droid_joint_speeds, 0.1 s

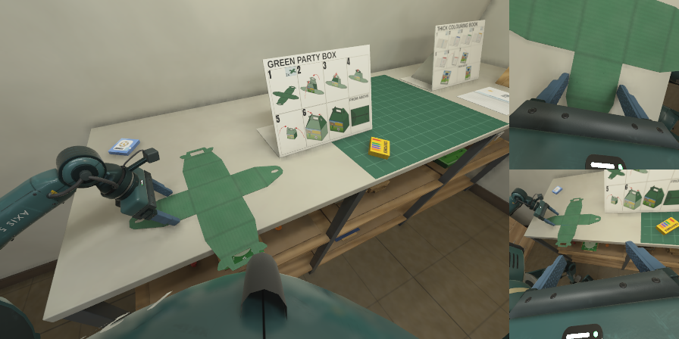R joints -26 68 81 134 -55 89 -4, 277 -308 1165, 53 57 -62, 71 -70 -3, 110. L joints 17 60 -22 124 -106 77 -20, 396 232 876, 23 -40 -89, -88 -48 -1, 89. Torso joints 370. Base. Head 2 45. Camera 110 3 1301, 71 2 -71, 3 -100 0

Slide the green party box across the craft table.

[0.00, 0.00, 0.01, 0.00, 0.00, 0.00, 0.00, 0.00, -0.33, 0.18, 0.06, 0.50, -0.10, -0.15, 0.25, 0.22, 0.000, 0.000, 0.000, 0.00, 0.00, 0.00]
